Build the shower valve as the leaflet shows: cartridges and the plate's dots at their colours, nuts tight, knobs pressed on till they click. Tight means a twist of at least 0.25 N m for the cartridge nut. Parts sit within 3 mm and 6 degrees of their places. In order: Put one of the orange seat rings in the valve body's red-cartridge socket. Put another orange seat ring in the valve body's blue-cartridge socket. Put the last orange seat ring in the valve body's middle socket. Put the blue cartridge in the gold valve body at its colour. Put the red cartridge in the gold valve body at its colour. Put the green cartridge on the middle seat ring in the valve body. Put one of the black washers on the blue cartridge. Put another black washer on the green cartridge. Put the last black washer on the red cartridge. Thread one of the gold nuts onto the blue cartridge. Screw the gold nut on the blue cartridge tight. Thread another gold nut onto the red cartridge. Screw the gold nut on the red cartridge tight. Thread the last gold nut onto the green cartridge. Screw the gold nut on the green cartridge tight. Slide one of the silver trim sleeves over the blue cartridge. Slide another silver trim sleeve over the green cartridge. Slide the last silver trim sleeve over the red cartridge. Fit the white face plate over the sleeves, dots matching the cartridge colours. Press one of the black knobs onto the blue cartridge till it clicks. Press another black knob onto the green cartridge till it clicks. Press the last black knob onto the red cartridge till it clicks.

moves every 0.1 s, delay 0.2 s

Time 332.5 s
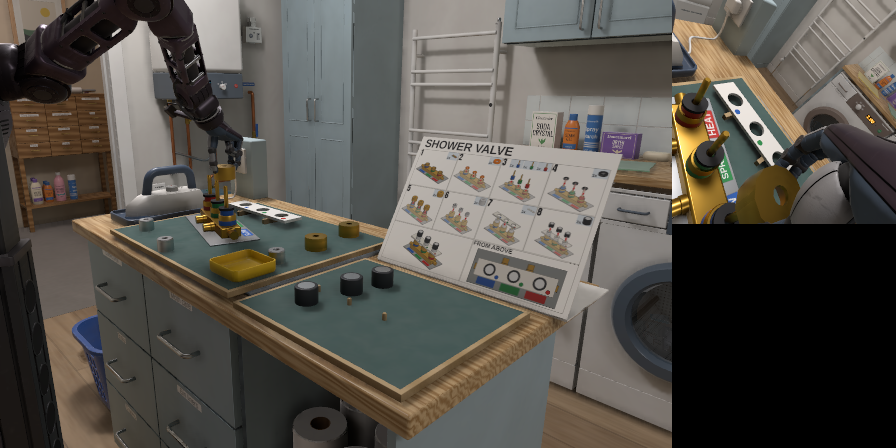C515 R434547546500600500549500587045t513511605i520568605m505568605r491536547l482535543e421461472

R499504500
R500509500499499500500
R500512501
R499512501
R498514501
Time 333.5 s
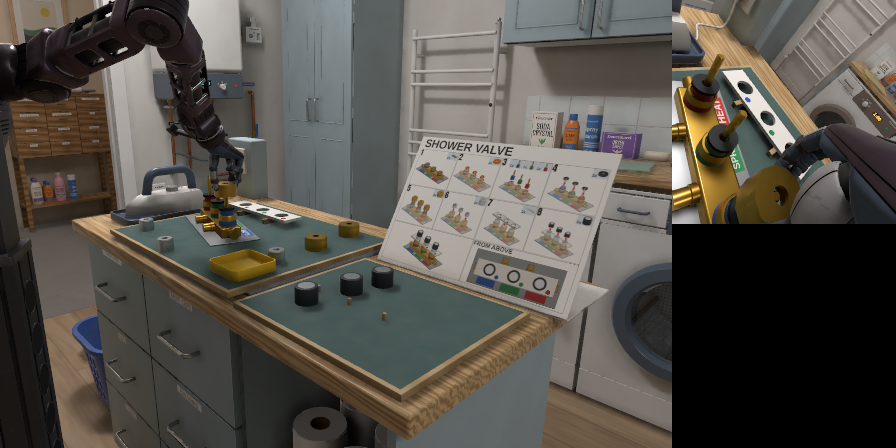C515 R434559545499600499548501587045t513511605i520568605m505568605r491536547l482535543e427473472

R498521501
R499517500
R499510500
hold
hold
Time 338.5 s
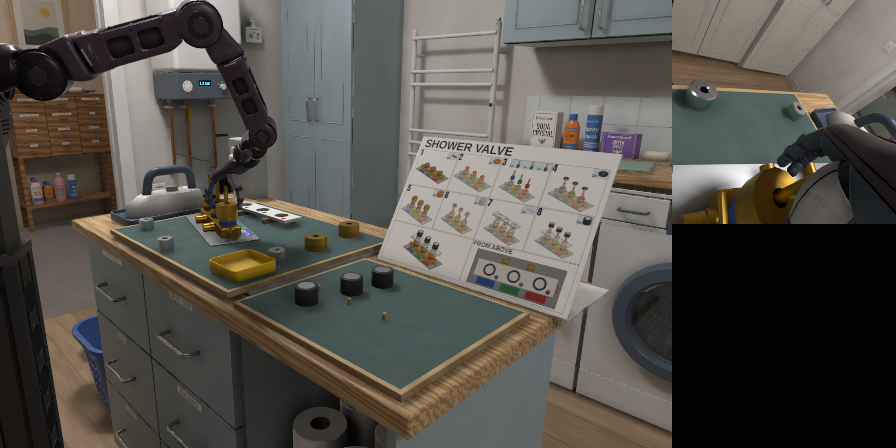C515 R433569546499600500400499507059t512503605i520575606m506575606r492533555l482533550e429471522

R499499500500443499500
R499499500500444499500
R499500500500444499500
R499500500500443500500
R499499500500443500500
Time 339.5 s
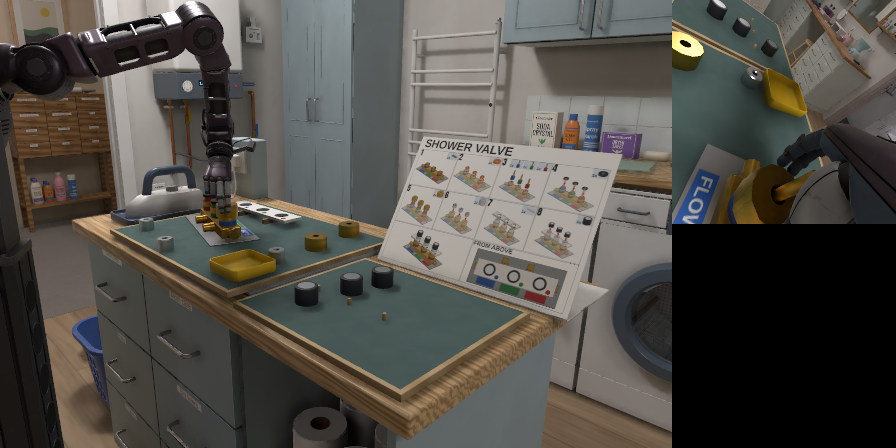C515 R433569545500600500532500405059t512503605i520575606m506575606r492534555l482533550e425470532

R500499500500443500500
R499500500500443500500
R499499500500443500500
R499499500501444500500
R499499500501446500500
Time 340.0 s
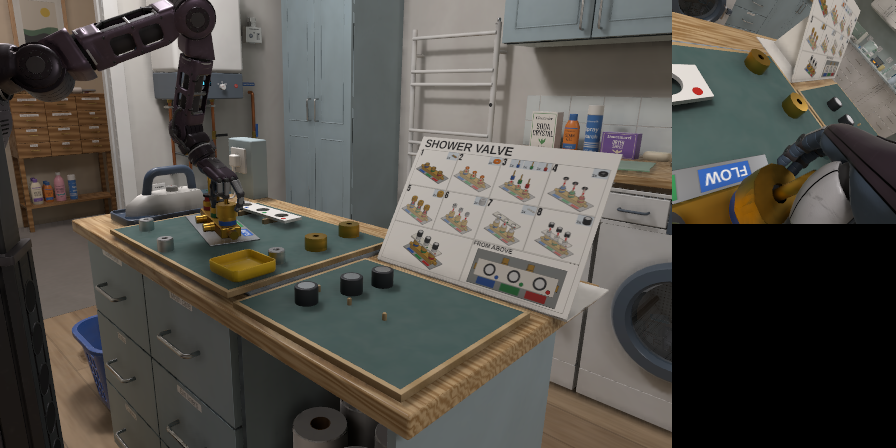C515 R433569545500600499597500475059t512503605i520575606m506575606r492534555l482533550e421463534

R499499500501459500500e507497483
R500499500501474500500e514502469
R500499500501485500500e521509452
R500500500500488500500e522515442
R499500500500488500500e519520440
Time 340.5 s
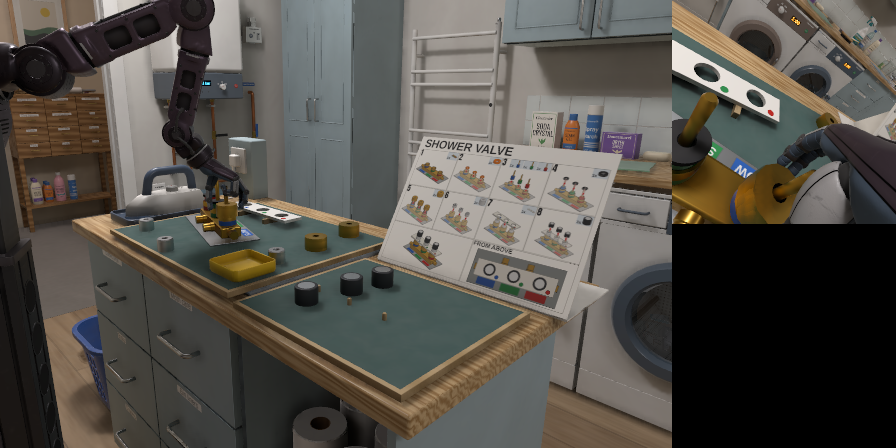C515 R433569545500600500593500537059t512503605i520575606m506575606r492534555l482533550e426462522

R499500501500488500500e514523441
R498500501500488500500e509524447
R498500501500488500500e505522453
R498500501500486500500e501521461
R499500501500476500500e497520452
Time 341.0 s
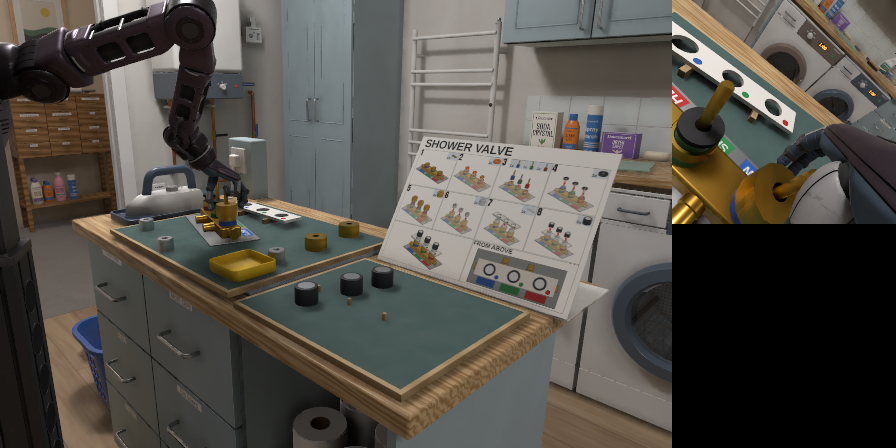C515 R433569545500600499583501555059t512503605i520575606m506575606r492534555l482533550e432472495

R499500501500462500500e493515452
R499499500501464500500t500511500i500489500m500488500e492509465
R499499500501479500500
Rt500510500i500490500m500489499e498503493
Rt500498500i499501500m500498499
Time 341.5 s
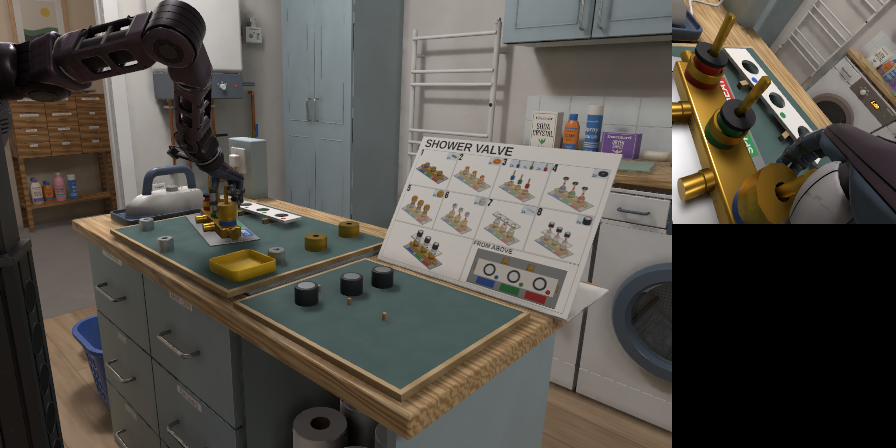C515 R434569545500600500550500587047t512510605i520570606m505570607r492534555l482533550e430479477

Rt501504499i499500499m500497498r500500499l500501499
Rt501509499i499498499m500495498r500500497l501500498
Ri500496499
Rt501510499i500492500m500490498l501500498
Rt501510499m500489498r500500498l501500498
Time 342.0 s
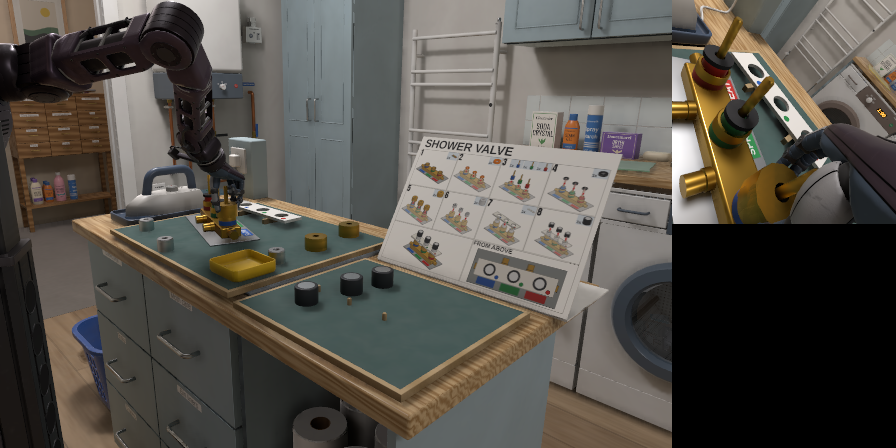C515 R434570545500600500549500587046t512511604i520570605m505570605r492534553l483533548e430480476

Rr500500498
Rt501511499r500500498l500500498
R498499500500503500500m500491499r500500498l500500498
R498499500500522500500e501520495
R498499500500542500500r500500498l500501498
R497499500499555500500
R498499500499557500500e514516540
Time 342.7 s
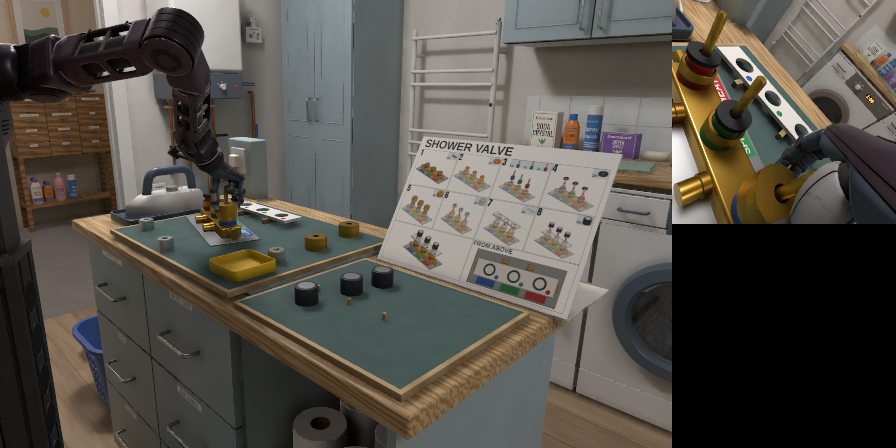C515 R434570545500600500570500571046t512511605i520569606m505569606r492534549l482533544e430486475

R498499500499550499500e513501550
R499499500499541499500r500501499l500501499e509484555
R499498500499537499500e504474558
R499498500499538499500e499471560
R498499500499540499500e495478554
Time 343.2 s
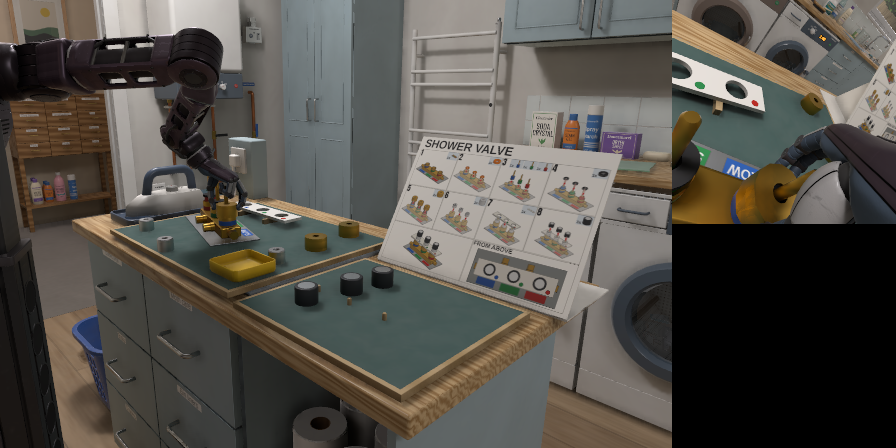C515 R434569545500600500600500493045t513510605i521569606m505568606r492535548l482535543e435485498

R498499500500543500500r499501499e493486544
R498499500500548500500e493492536
R498499500500553500500e494496529
R498499500499556500500e494498524
R499499499499557500500e494497520
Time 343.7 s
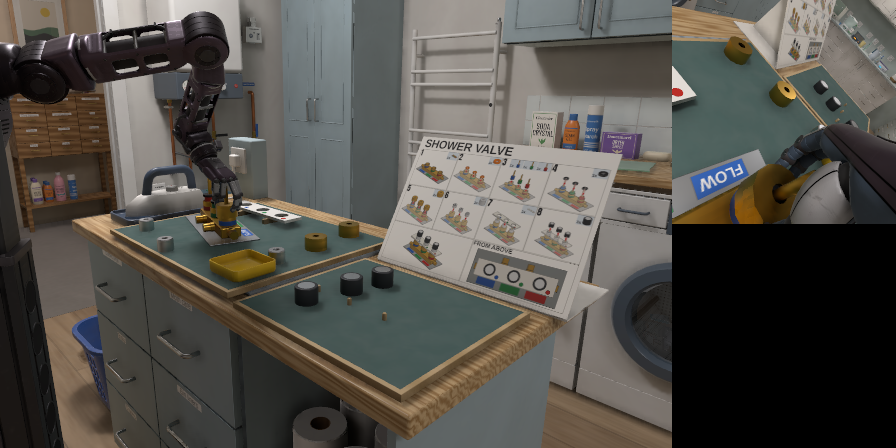C515 R433570546500600500570500428045t513510605i521569606m505568606r491535547l482535543e432478519

R498499499500557500500e493494519
R498499499500556500500e492491518
R498499499500557500500e491490518
R499499499500557500500
R499498499500557500500
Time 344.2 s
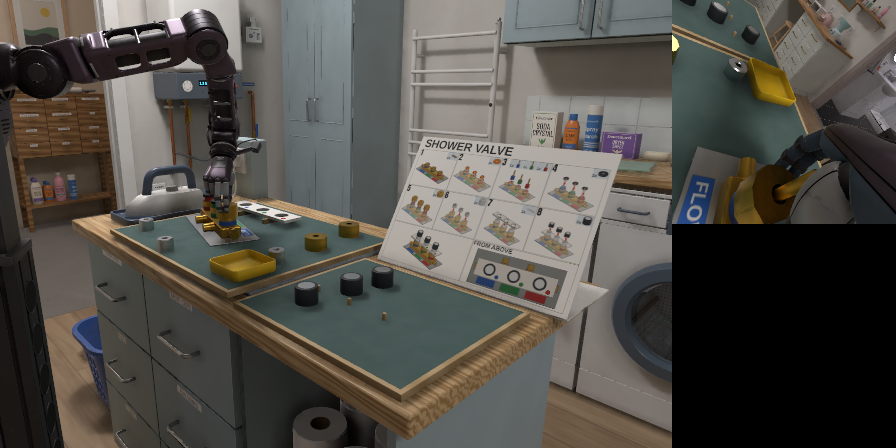C515 R433570546500600499479499402045t512509605i520568606m505567606r491535547l482535543e429475529

R499498499500556500500
R499499499500557500500
R498498499500557500500
R498498499500557500500
R498498498500557500500
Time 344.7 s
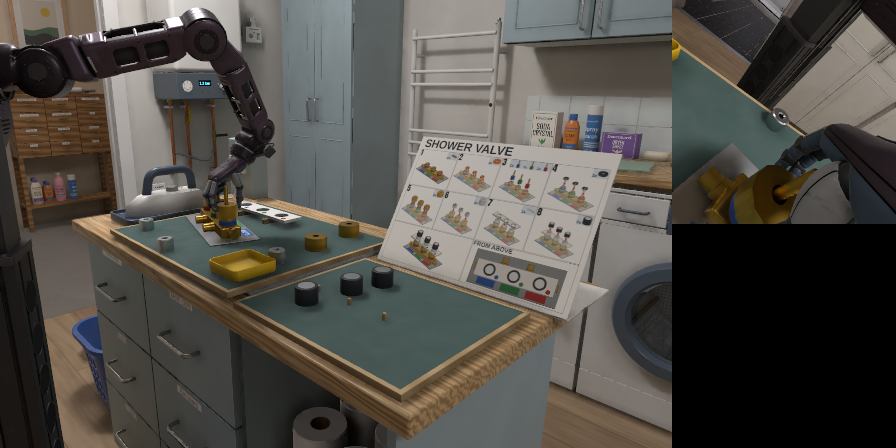C515 R433570546500600499407500463045t512509605i520568606m505567606r491535547l482535543e429474525

R498498498500557500500
R498498498500557500500
R498498499500557500500
R497498498500553500500t503510499i499497500m500496499r500501500
R497499498500535500500t501503500i500499500m500499500r500501500
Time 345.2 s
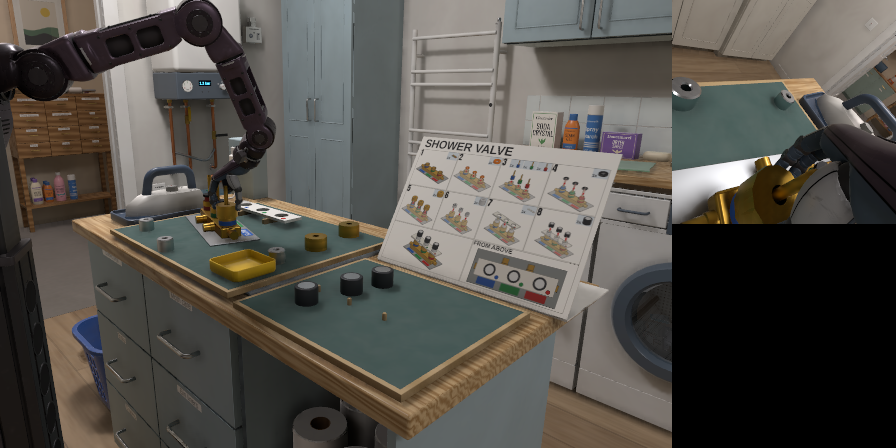C515 R434570546500600499418500557045t511509605i520568606m505567606r491535547l482535543e430467517

R497499498500515500500t500499500i500501500m500501500r500499500
Rt500496500i500503500m500503500r500499500
Rt500495500i500505500m500504500
Rt501493500i500506500m500508499r500500503l500500502
Rt501497500m500505500r500499503l500499502
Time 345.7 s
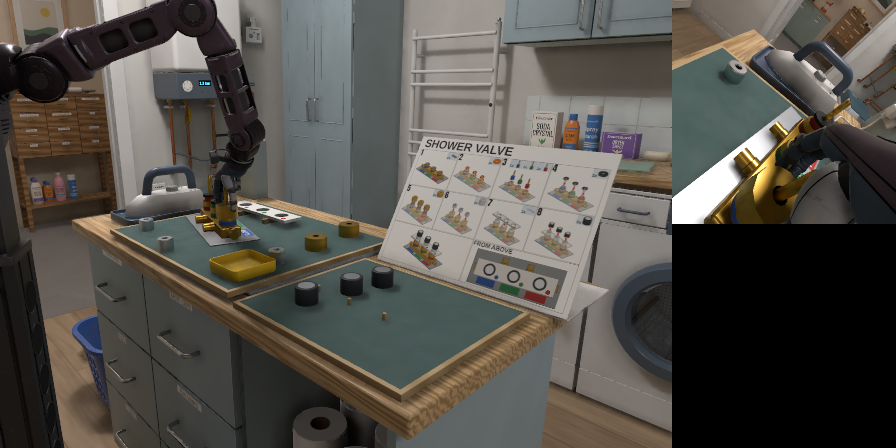C515 R434570545500600499440500580054t511505605i520572606m505571606r491535547l482535543e430465512

Rr500499506l501498505
Rt501501500l500499503
Rm500499500
R498500500500497500500r500500502l500500501
R498500500500479500500r500500502l500500501
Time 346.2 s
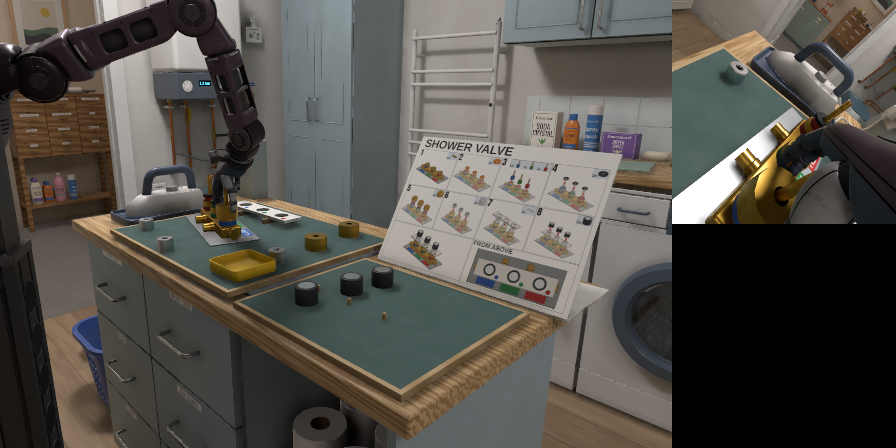C515 R433570545500600499439500580060t512503605i520575606m505576606r491534553l482533547e430465512

R499500501501458500500
R500500501500446500500l500500501
R499500500500443500500r500500501l501500501
R499500500500443500500
R499500500500443500500l501500501
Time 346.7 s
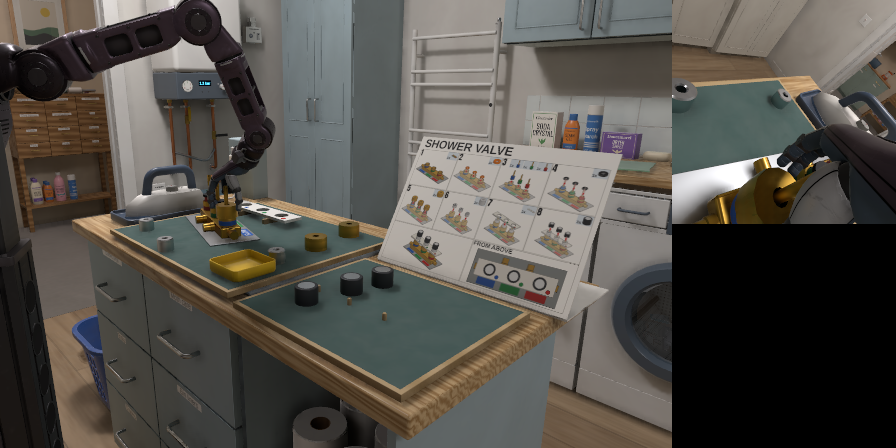C515 R433570546500600500403500525059t512503605i520575606m505575606r491534555l482533549e430470520

R499500500500442499500
R499500500500442499500
R499499500500443500500
R499499500499444500500
R499499500500443500500
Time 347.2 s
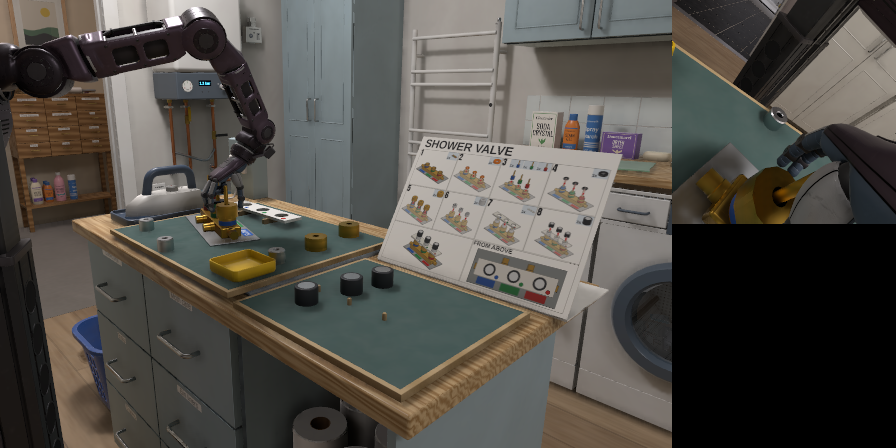C515 R433570545499600500433499426059t512503605i520575606m505575606r491534556l482533549e429475527

R499500500500443499500e494494511
R499499500500444499500
R499499500500443500500
R499499500500443500500
R499500499500443500500
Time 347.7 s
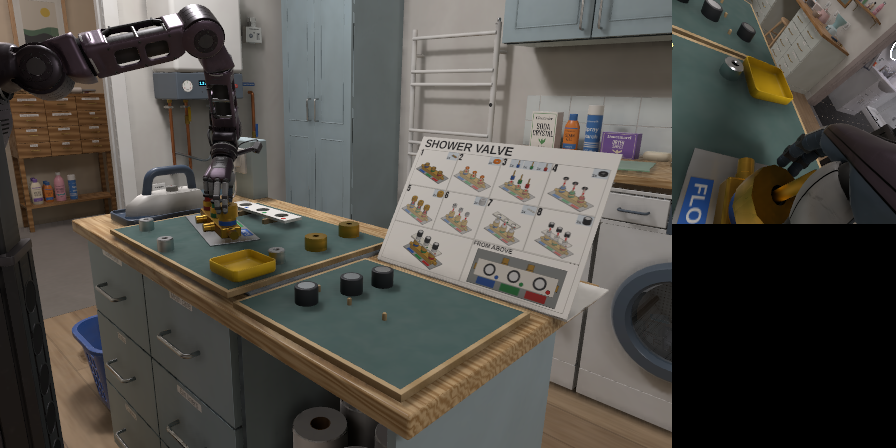C515 R433570546500600499515499401059t512503605i520575606m505575606r492534556l482533549e426471532

R499500500501443500500
R499499500501443500500
R499499500500444500500
R499499500500443500500
R500499500500444500500
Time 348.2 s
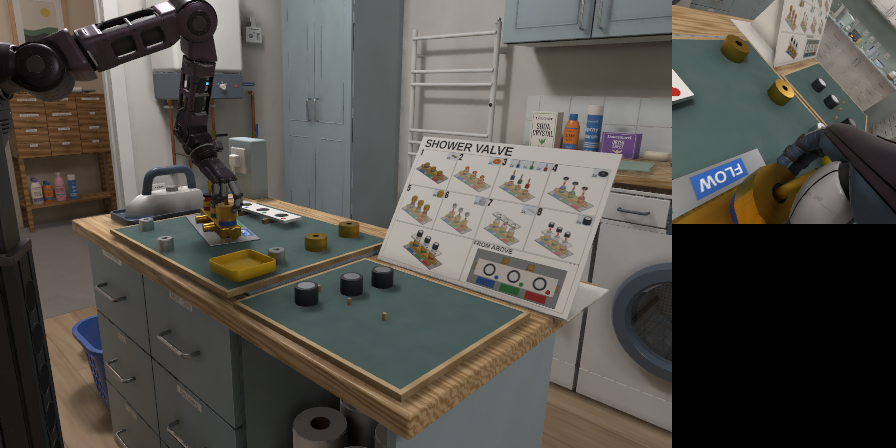C515 R433570545500600499591500458059t512503605i520575606m505575606r492534556l482533549e422464535

R499499500501446500500
R499499500501461500500e509499479
R500499500501476500500e516503465
R501499501501486500500e521510450
R500500500500488500500e521516442
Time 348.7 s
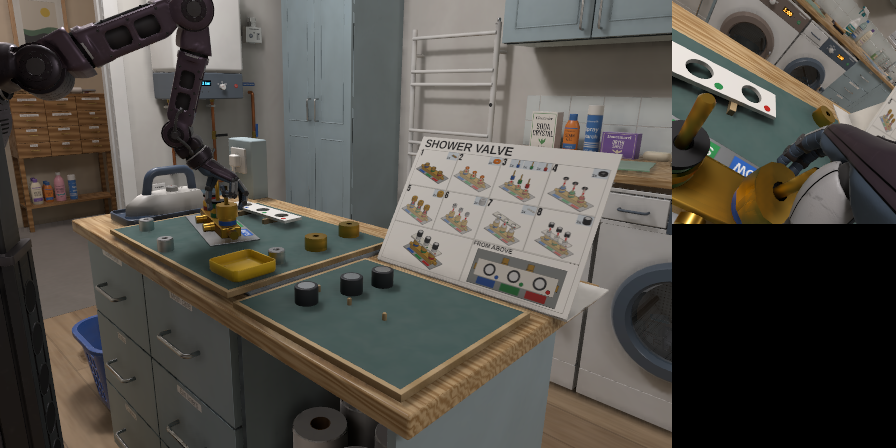C515 R433569545500600499595500532059t512503605i520575606m505575606r492534556l482533549e424461527

R499500500500488500500e518520441
R498500500500488500500e513523443
R498500501500487500500e509523447
R498500501500488500500e505523453
R499500501501487500500e501519462
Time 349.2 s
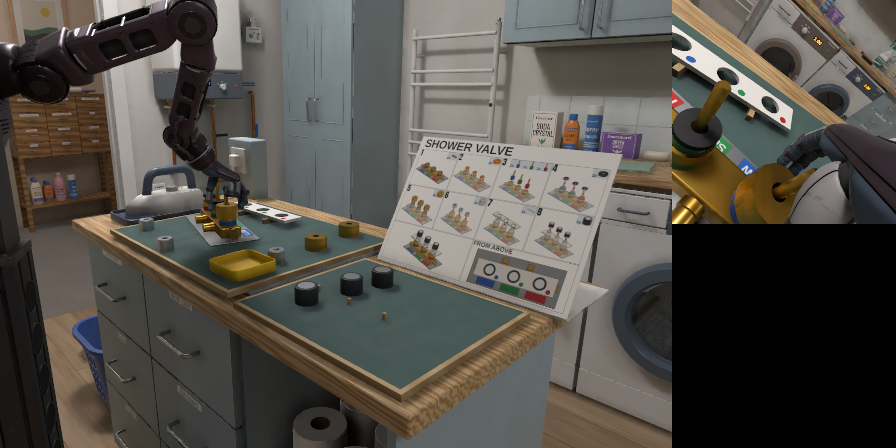C515 R433570545500600499585501552059t512503605i520575606m505575606r492534556l482533549e432471499

R499500501500478500500e497521454
R498500501500465500500e493517453
R498499500501463500500e492509464
R499499500501476500500
Re498500494
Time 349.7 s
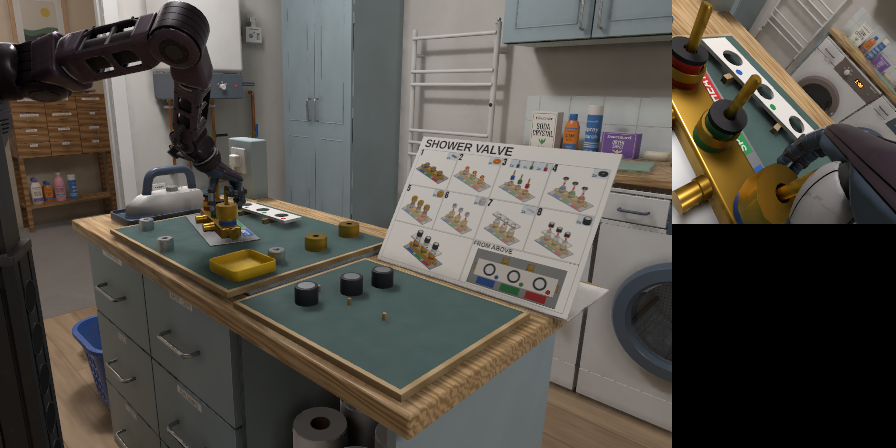C515 R433570545500600500555500583059t512503605i520575606m505575606r491534556l482533549e430479478

R499499502
Rt500509500i500492500m500491500
R499499500t500511500i500490500m500488500
Rt500511500i500490500e500503499
Rt500499500i499502500m500498499
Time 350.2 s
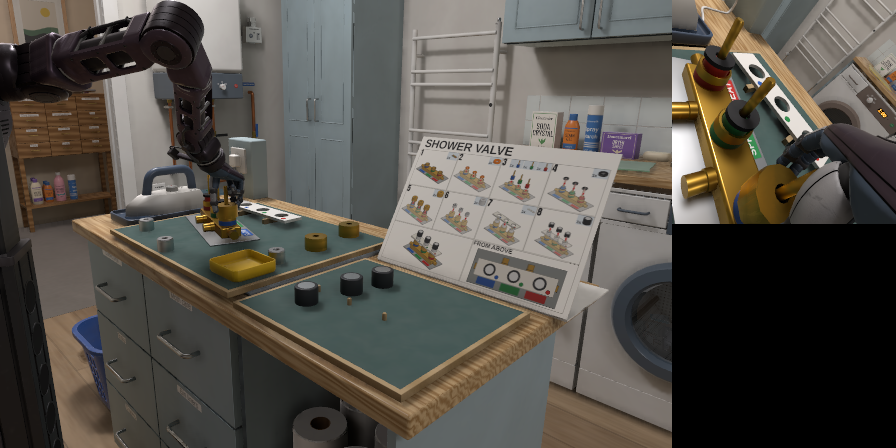C515 R433570545500600500549500587048t512510605i520570606m505571606r492534556l482533549e430479476

Rt500504499i499501499m500497498r500500498l500500499
Rt501509499i499499499m500495498l500500498
Rt501510499i500496499r500500497
Rt501511499i500492500m500490499l501500498
Rt500511499r500500498l501500498
Rr500500498
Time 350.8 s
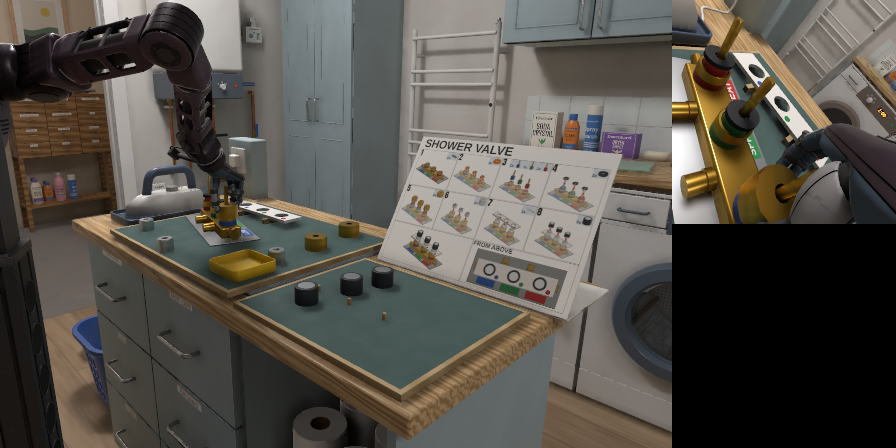C515 R433570545500600500549500587046t513511604i520569605m505569606r492534552l483533546e430480476

Rm500491498r500500498l500500498
R498500500500501500500r500500498l500500498
R499500500500517500500e501515496
R499500500499539500500r500500498l500501498
R498500500499553500500
R498500500499556500500e513519536
R498500499499551499500r500501499l500501499e513505546
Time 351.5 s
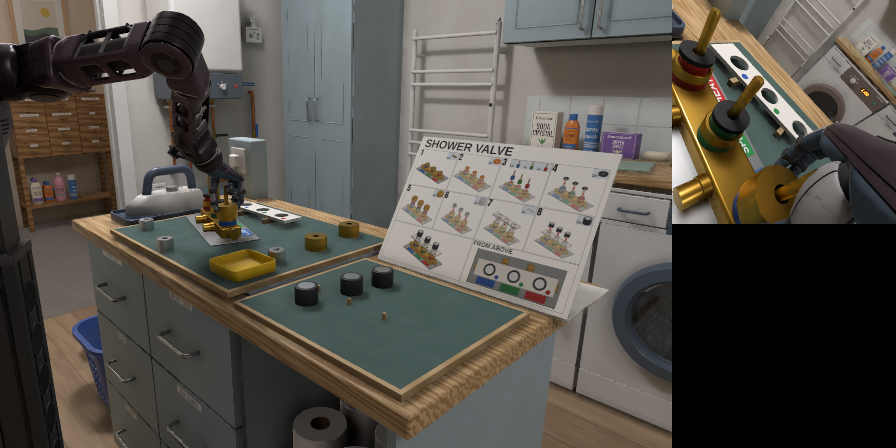C515 R433570546499600500575501566046t512511605i521569606m506569606r492533549l482534544e431488477

R499499499499542499500e509490552
R499499499499537499500e505478555
R499499499499536499500e500472558
R499500499499539499500t499512498i499495499r500501499e496477555
R498500499500542500500e493485547
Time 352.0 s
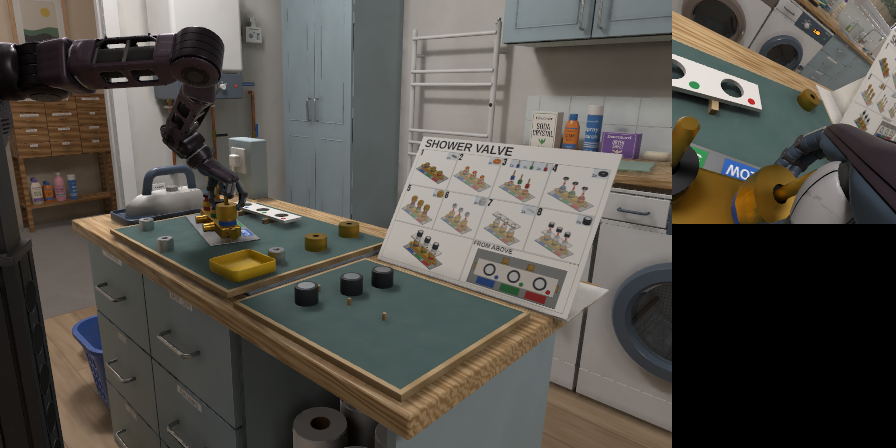C515 R434570546500600500600500495046t513510605i521569606m506569605r492534548l482535543e435483503

R498500499500547500500e493491538
R498499499500553500500e493496531
R498499499499556500500e495500523
R498499499499556500500m500493499r499501499e496501517
R498499498500557500500e495497516
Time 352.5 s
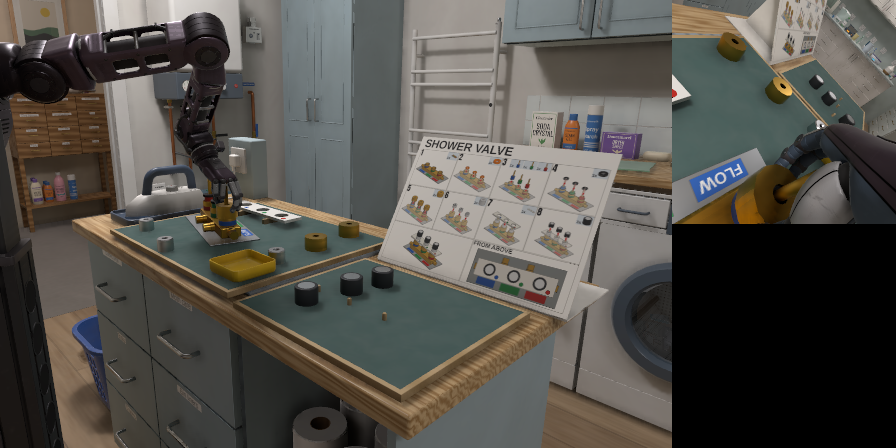C515 R434570546500600500566500424046t513510604i521568605m506568605r492535547l482535543e432478521

R498499498500557500500e493493517
R497499499500557500500e492491518
R498499499500557500500e494493513
R498499499500557500500
R498499499500557500500
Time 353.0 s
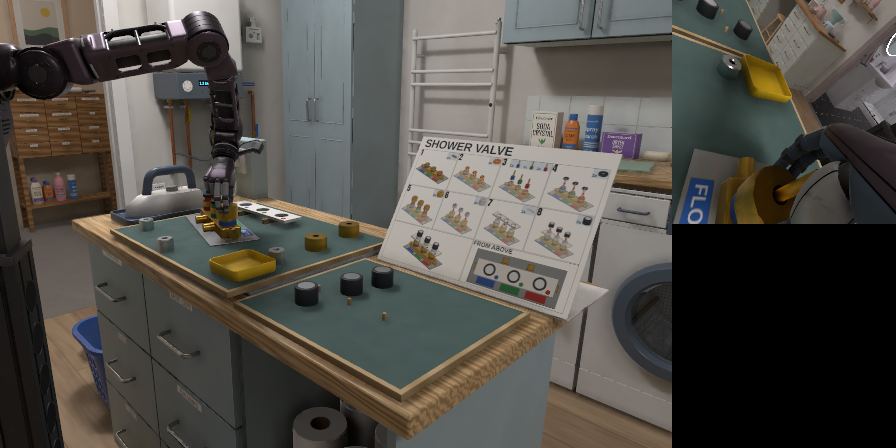C515 R433570546500600499473499404046t513509604i521568605m506567605r491536547l482535542e429475528

R498499499500557500500
R498499499500557500500
R498498499501557500500
R498498500501557500500
R498499500500557500500t502514499i499497500
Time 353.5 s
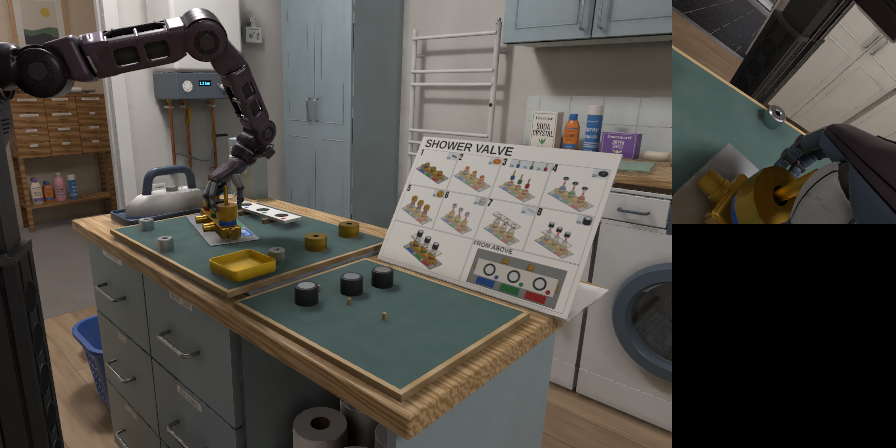C515 R434570546500600499405500469046t512509604i521567605m506567605r491536547l482535542e430473524

R498499500500557500500
R498498500500557500500
R498498499500555499500t502512499i499497500m499495499
R498499499500540500500t501505500i500499500m500498500
R498499499500518500500t500499500i500501500m500501500
